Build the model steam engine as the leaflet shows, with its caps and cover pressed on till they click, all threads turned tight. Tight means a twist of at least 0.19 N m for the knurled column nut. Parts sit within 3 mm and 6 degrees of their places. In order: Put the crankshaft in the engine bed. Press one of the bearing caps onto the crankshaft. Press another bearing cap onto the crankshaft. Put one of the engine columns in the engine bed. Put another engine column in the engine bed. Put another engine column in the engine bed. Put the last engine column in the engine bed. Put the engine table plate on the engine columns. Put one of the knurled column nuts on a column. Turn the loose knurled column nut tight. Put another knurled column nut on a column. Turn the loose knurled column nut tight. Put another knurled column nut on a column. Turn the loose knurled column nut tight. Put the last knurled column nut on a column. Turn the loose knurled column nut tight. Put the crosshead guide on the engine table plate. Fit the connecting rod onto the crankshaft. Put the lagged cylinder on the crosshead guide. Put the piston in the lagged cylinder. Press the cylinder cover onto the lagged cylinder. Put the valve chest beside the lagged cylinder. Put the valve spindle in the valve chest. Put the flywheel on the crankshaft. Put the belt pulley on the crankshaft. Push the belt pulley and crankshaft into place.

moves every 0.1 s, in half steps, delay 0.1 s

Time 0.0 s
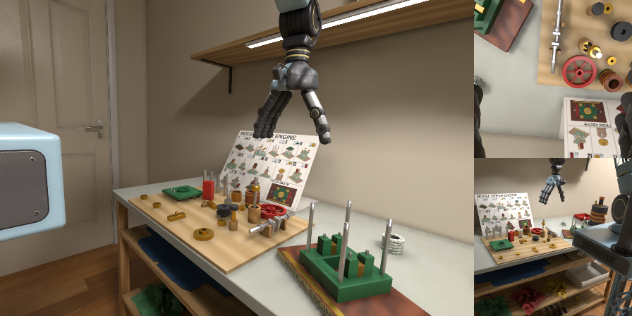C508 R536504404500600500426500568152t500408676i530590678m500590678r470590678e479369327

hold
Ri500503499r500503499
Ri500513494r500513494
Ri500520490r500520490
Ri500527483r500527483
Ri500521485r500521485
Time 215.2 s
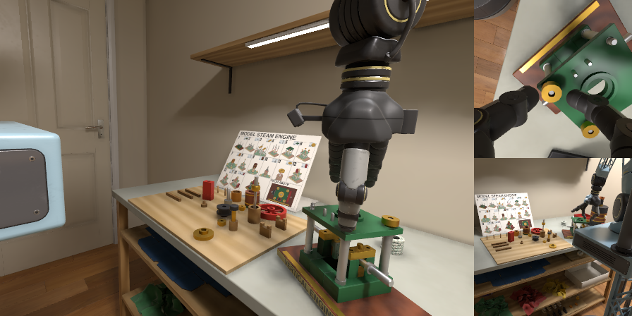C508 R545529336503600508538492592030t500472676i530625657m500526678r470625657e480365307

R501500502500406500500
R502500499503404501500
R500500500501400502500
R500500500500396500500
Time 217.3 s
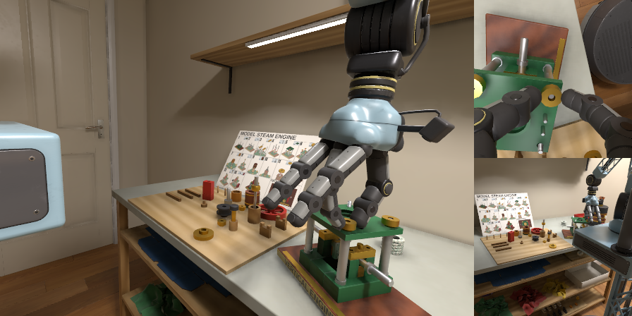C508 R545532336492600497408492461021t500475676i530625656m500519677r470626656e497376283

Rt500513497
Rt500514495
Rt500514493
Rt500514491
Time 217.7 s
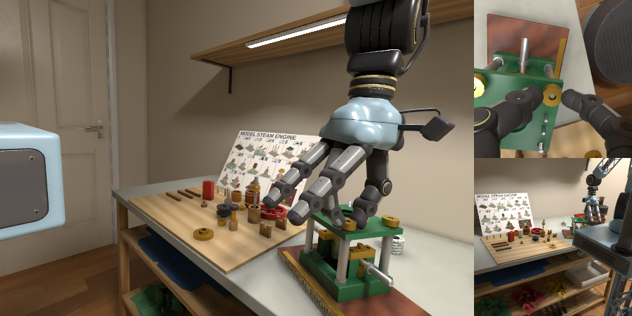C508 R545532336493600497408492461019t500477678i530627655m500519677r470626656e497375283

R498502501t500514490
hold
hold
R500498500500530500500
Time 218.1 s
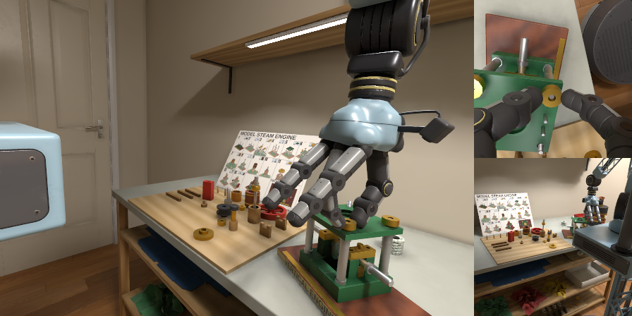C508 R545532336492600497408491461020t500476674i530626655m500519677r470626656e497376283

R500498500500562500500
R500498500500588500500
R500498500500602500500
R500498500499610498500
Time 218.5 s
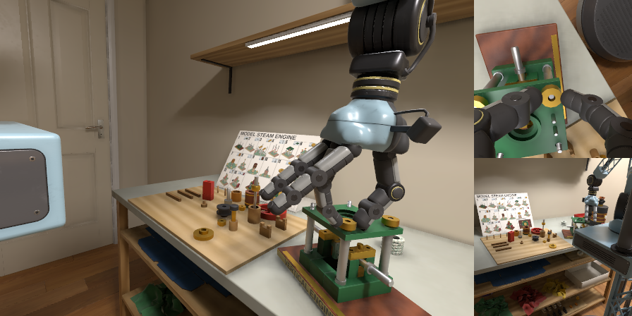C508 R545532336491600500400491500020t500476674i530626655m500519677r470626656e496374286

R500498500499612498500
R500498500499608498500
R499498498500606500500
R499498498500604500500
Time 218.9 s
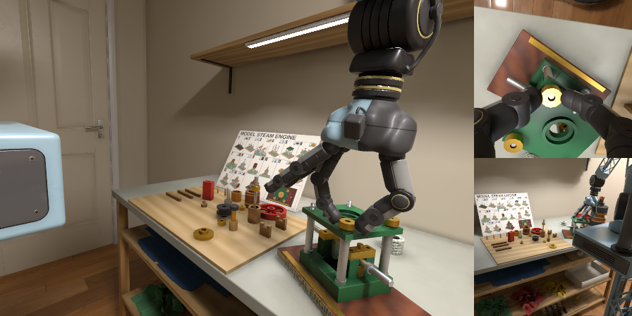C508 R545532336494600506432491573019t500476674i530626655m500519677r470626656e491371293

R499498498500600500500
R500498500499598498500
R498500501499598498500
R498500501500596500500
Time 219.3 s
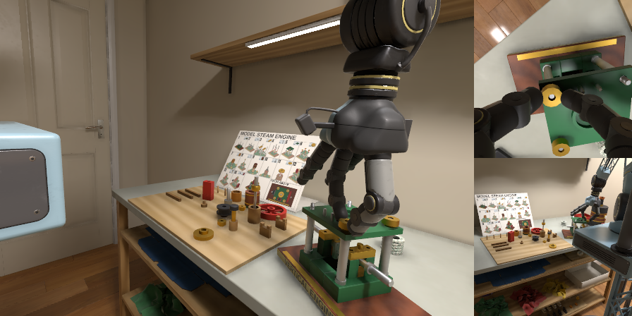C508 R545532336500600509501491600019t500477673i530626655m500519677r470626656e486368301

R500500500500594500500
R498500501498592501500
R498498501498590501500
R498498501498588501500
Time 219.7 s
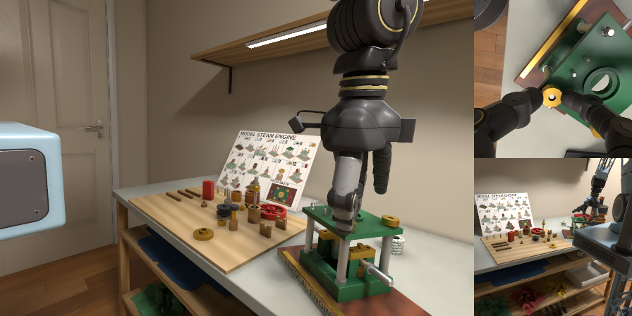C508 R545532336506600507566491575019t500477673i530626655m500519677r470626656e481366311

R498498501498588501500
R498498501500588500500
R498498501500588500500
R498500501498590501500
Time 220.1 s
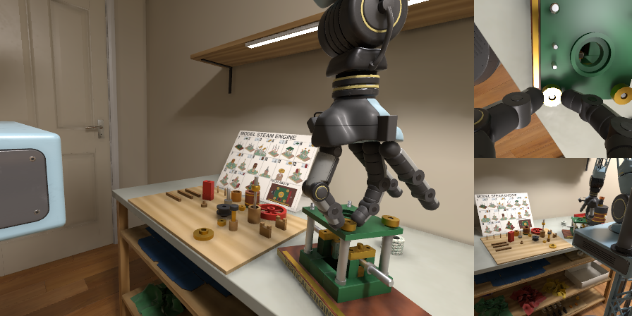C508 R545532336508600502598491518018t500478673i530626655m500519677r470626656e477366322

R499504503498590501500t500495506
R499506503498586501500t500489509
R498508501498578501500t500489509
R497512503498554501500t500484509
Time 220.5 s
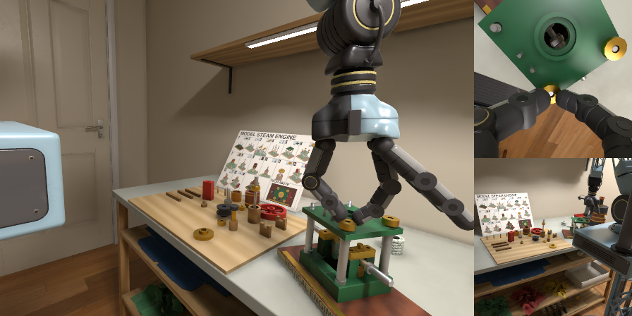C508 R545530335508600496588491454005t500485672i530626655m500513675r470626656e472367333

R497514503498524501500t500478509
Rt500470508
Rt500465507m500494497
Rt500469505i500498501m500501502r500499501
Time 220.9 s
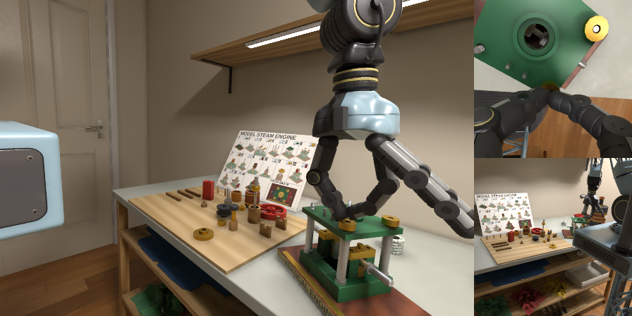C508 R545529335506600495573492433000t500484676i530626655m500504671r470626656e471368338

R495520504t500500499m500517508
Rt500514495m500523509
R500500500499492498500t500511495m500531509
R502492499500480500500i500501500m500535509
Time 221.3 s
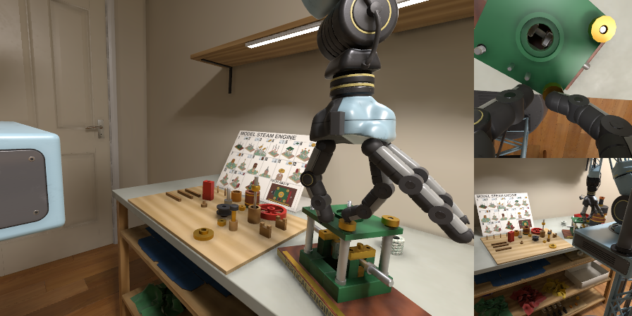C508 R544531336506600494574491433010t500470678i530624657m500503671r470625657e472369339

R503490497500460500500t500499499m500534508
R503496497500440500500m500519504
R499498498500424500500m500497500
R497498499500414500500m500489498
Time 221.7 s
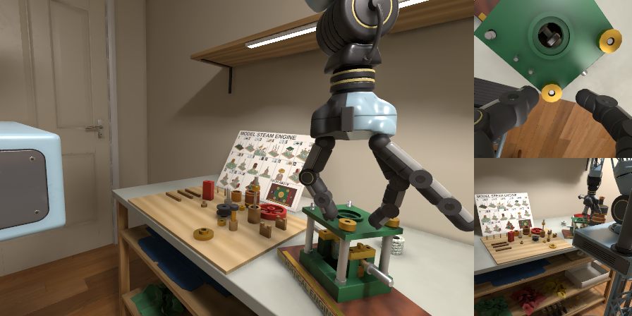C508 R545530336508600496589491456043t500472676i530625656m500539680r470625657e471367334

R499498498502410499500m500489498
R502500499503410501500
R502500499500410500500
R502500499500410500500
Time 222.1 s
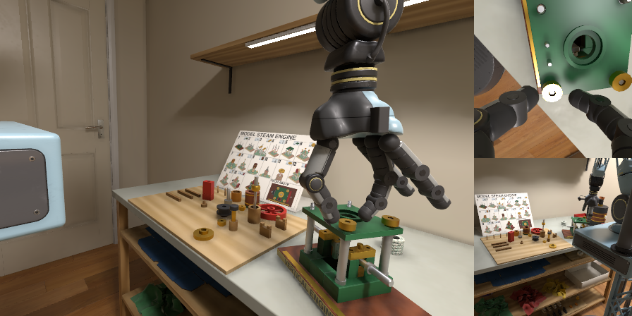C508 R545530336509600502598491520033t500472676i530625657m500528678r470625657e475365322

R500498500500410500500m500499500
R501498497503410501500
R500500500501410502500
R500500500500408500500
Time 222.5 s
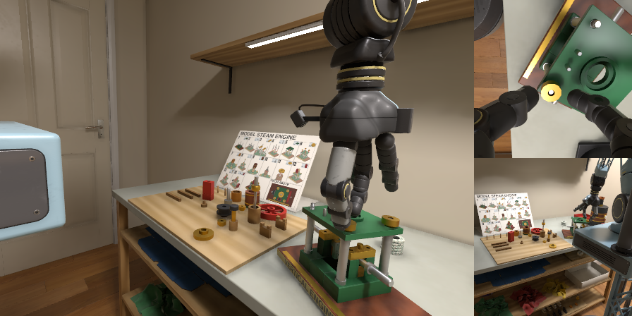C508 R545529336506600506564491577032t500472676i530625657m500527678r470625657e478365311

R500500500500406500500
R501500497501404502500
R502500499501404502500
R501500502503402501500
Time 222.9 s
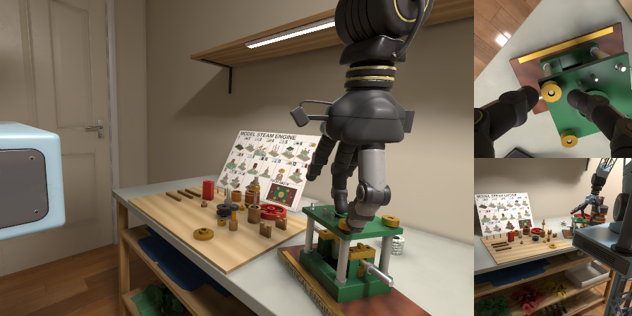C508 R545529336500600508499492600031t500472676i530625657m500526678r470625657e483366302

R500500500502400499500
R502500499500398500500
R500502500500394500500
R501502502500392500500e521516476
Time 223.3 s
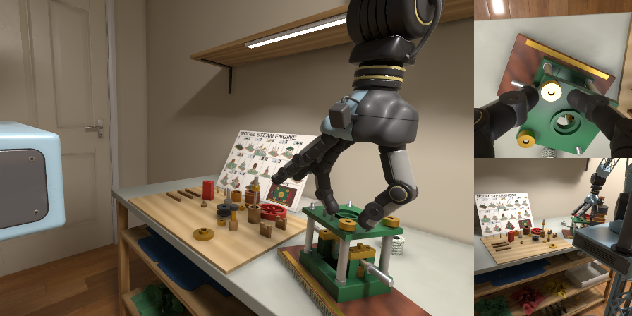C508 R545529336494600506431491572031t500472676i530625657m500526678r470625657e488369294

R500500500500392500500
R499500503500390500500
R501500502500388500500
R500500500500394500500
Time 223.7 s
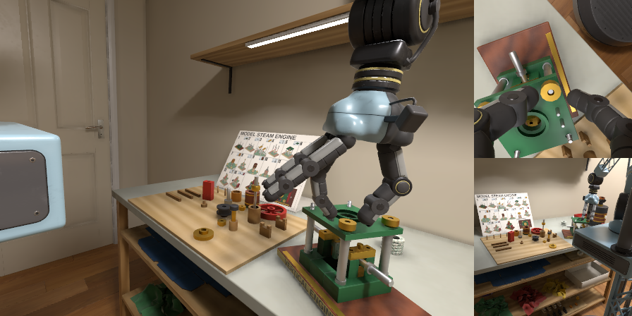C508 R545529336491600500400491499031t500472676i530625657m500526678r470625657e492372288

R500500500500408500500
R498504501500428500500
R498514501500462500500e518514485
R500518500e519516487
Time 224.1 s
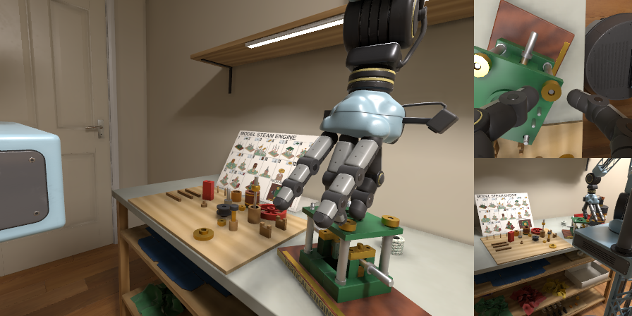C508 R545530336493600495424491435031t500472676i530625657m500526678r470625657e496375283

R500512500500500500500
hold
hold
hold
